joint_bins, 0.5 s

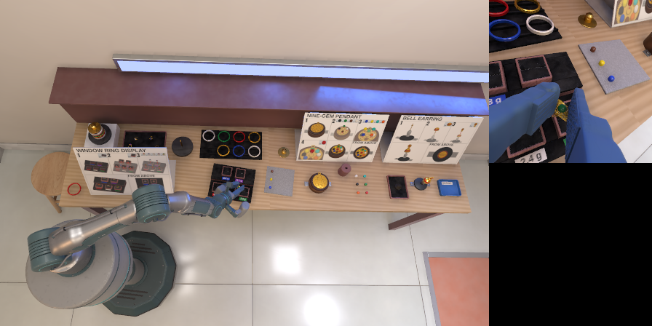R joints 63 65 91 137 30 19, 441 -630 103, 61 -46 -64, -59 -81 2, 14. Torso joints 312. Base. Camera -13 -637 1630, 36 0 -93, 11 -99 4

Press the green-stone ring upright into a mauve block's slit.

138 149 108 127 141 128 28 128 128 128 128
